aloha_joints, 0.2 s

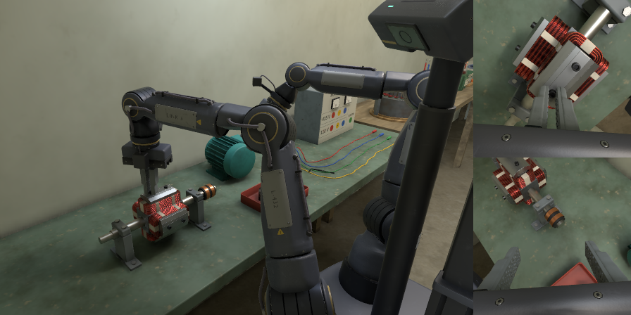R joints -49 4 -24 92 5 60 143, 439 -55 247, 35 51 -78, 83 -56 0, 80. L joints -48 44 -79 66 24 93 104, 513 227 168, 0 1 -100, -83 -55 0, 9. Torso joints 317. Base. Camera -178 607 599, 65 -64 -41, -70 -71 1
[-0.835, 0.773, -1.376, 1.154, 0.427, 1.621, 1.811, 0.08, -0.848, 0.073, -0.427, 1.614, 0.093, 1.042, 2.504, 0.73, 0.317, 0.000, 0.000, 0.000]

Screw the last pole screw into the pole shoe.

[-0.806, 0.707, -1.241, 1.154, 0.324, 1.593, 1.365, 0.00, -0.848, 0.073, -0.428, 1.615, 0.093, 1.042, 2.504, 0.73, 0.317, 0.000, 0.000, 0.000]
